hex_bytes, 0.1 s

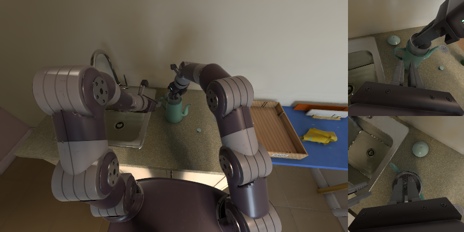R -2 522 566, -27 90 33, 78 0 62, 14. L -89 522 499, 43 66 62, 82 0 -57, 16. Base. Camera 711, 0 78 62, 100 0 0

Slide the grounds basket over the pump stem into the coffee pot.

7F4803810800800800FFF800800800800800800D4C800800800
